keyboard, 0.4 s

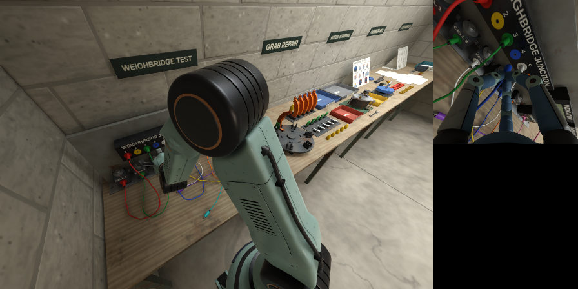R -261 504 451, -49 41 77, 63 -45 63, 2, tips 0 -10 147, 5 3 145, -9 7 147. Base. Camera 1567, 0 69 72, 100 0 0

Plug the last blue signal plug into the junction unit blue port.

> a10 f3 w16 e1 x2 thumb 0 -1 0 middle -1 0 0
